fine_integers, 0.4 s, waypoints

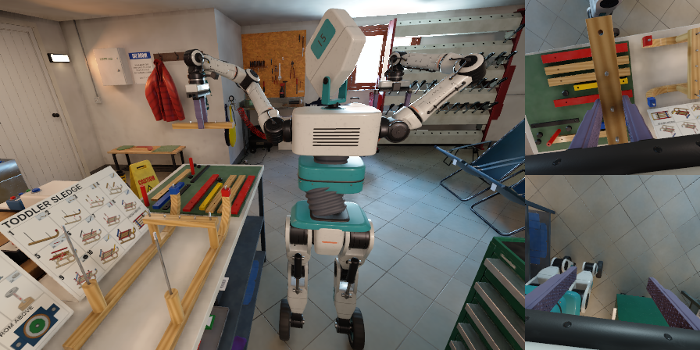R 320 -300 366, 0 0 -100, 0 -100 0, 128. L 6 548 398, -1 0 -100, -100 1 1, 35. Base. Camera -973 125 602, 90 16 -40, 15 -99 -4
31969,-30000,36619,-31408,0,5,12800,580,54762,39827,22123,-22236,-42,3521,0,0,0

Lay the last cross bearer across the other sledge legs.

31964,-30023,36625,-31408,0,3,12800,604,54769,39866,22108,-22264,-47,38,-2802,0,3
